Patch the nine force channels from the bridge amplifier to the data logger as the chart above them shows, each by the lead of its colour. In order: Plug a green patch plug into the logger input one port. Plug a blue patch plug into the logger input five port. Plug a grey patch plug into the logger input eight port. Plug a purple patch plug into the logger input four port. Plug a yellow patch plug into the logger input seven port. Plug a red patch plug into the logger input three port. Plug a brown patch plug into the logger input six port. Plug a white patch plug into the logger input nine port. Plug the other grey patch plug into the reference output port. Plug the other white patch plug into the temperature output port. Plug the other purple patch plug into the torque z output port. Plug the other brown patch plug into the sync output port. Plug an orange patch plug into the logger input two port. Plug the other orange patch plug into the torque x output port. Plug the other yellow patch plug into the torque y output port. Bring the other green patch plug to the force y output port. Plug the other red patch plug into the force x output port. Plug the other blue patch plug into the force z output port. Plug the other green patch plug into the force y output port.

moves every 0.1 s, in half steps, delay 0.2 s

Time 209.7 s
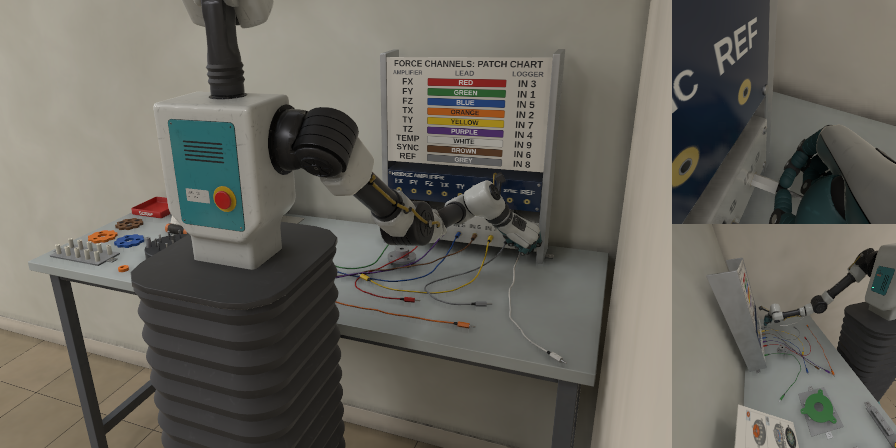C521 R621670627513587547591508460000t517537606i519553608m507545563r490543556l478541551e535620557

hold
hold
R498496500i502491495
R500496502t501505497i501496497m500499502r500500502l501500501
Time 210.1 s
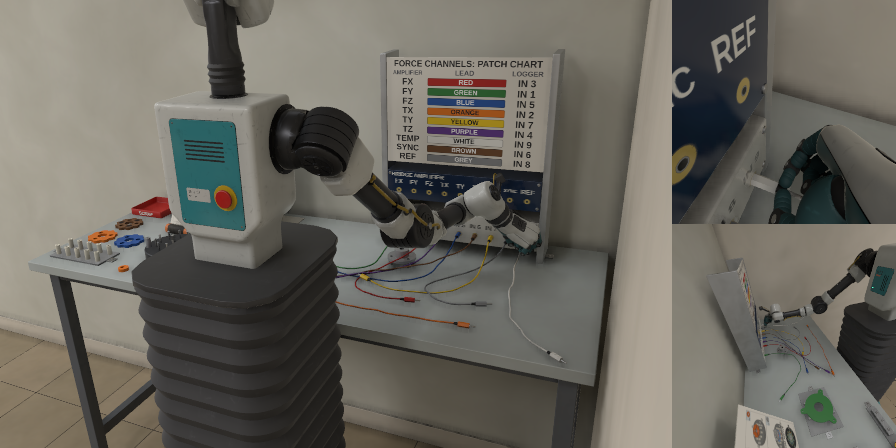C521 R621670627513587547591508460000t518537607i519553608m507545563r490543556l478541551e535621556

R501494506t499498500i497504498m500500506r500499503l501498505
Rt498494501i495509499m500499510r500498508l501498508
Rt500492502i498511500m500499509r500499505
Rt500493502i498508501
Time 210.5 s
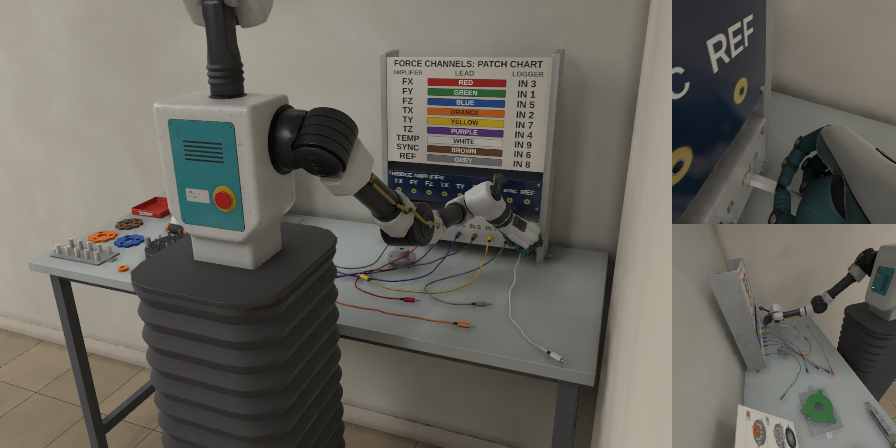C521 R621670627513587547591508460000t518536606i520555607m507544567r490542559l478540554e535621556

Rt500498499i499503500r500500502l500500502
hold
Rr500500502
R497494494l501500500
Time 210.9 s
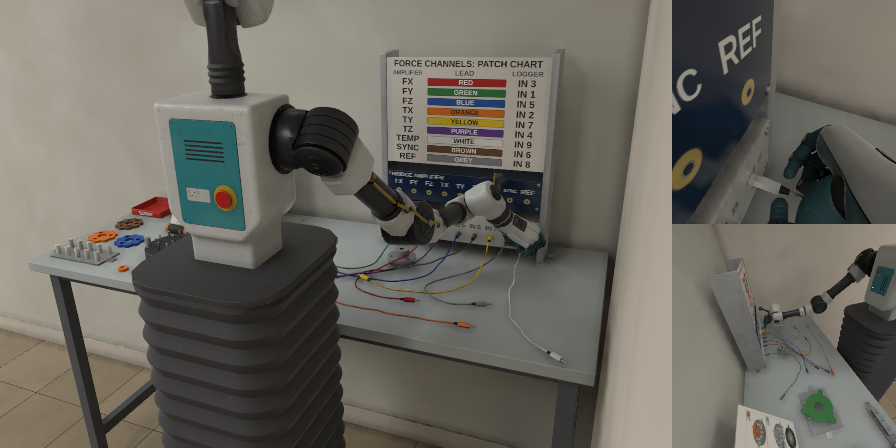C521 R621670627513587547591508460010t517529607i518565608m507543574r490541564l478539559e536620557

Rr500499501
hold
hold
R496490496
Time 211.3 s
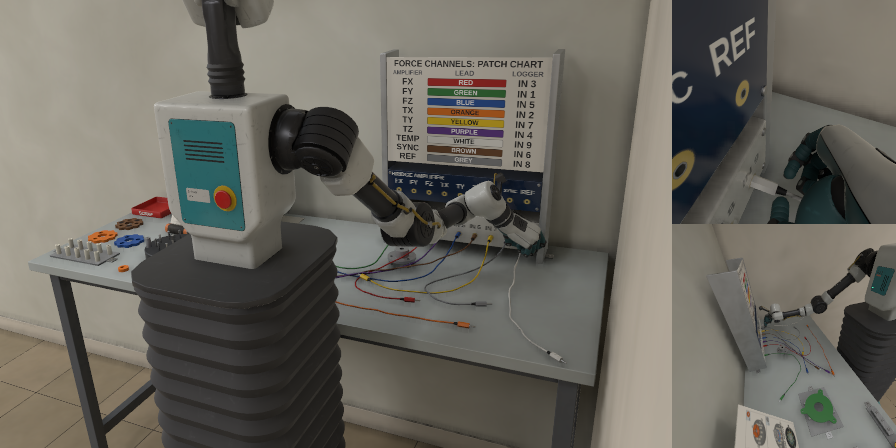C521 R621670627513587547591508460010t517529606i518565608m507543574r490540566l479539560e536621556

R493484493
R493476487
R492470481500502500500
R489462465498506500500
